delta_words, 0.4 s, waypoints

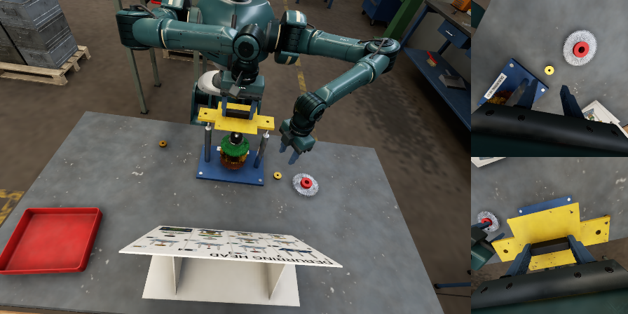R 58 444 522, 0 100 1, -100 0 6, 70. L 245 576 485, 0 100 0, 45 0 -89, 45. Base. Camera 713, 9 78 62, 99 -12 0

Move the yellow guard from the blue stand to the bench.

R left 77 up 24 near 32 tipaway 0 close 11 L right 0
